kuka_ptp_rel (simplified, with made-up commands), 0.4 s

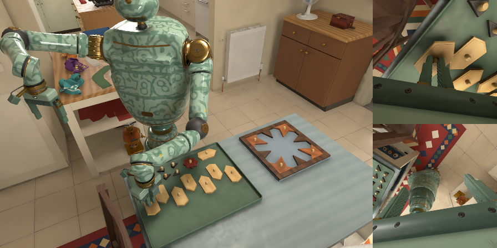R joints 125 51 -111 110 -105 104 -158, 424 -249 1120, 0 0 -100, 0 -100 0, 110. L joints 47 10 -33 72 75 -129 144, 526 154 857, 1 0 -100, -94 34 -1, 11. Torso joints 357. Base. Camera 998 463 1670, -74 -23 -63, -26 96 -5

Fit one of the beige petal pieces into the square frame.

R: PTP_REL {A1 0.00, A2 0.09, A3 -0.02, A4 -0.01, A5 -0.01, A6 -0.01, A7 -0.08}
L: PTP_REL {A1 -6.25, A2 11.06, A3 5.59, A4 13.29, A5 11.17, A6 -8.66, A7 0.21}
L: GRIP(0.0)
